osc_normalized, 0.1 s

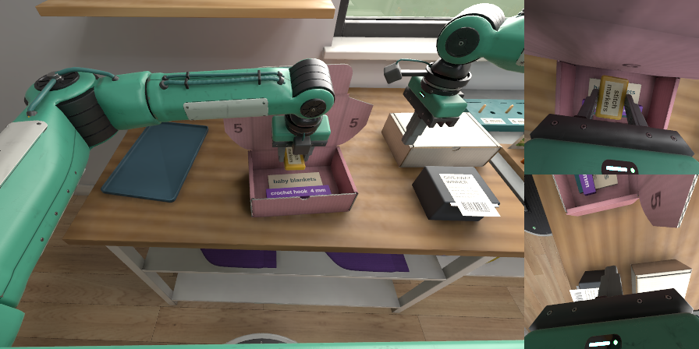R 544 -327 162, 0 0 -100, 100 5 0, 0. L 553 -82 102, 25 1 -97, 2 -100 -1, 47. Base. Head -1 49. Camera 133 -3 517, 66 -1 -75, -1 -100 0

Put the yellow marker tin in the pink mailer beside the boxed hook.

[0.000, 0.000, 0.000, 0.000, 0.000, 0.000, 1.00, 0.008, -0.004, -0.121, -0.006, -0.005, 0.009, 0.21, 0.000, 0.000, 0.000, 0.000, 0.000]
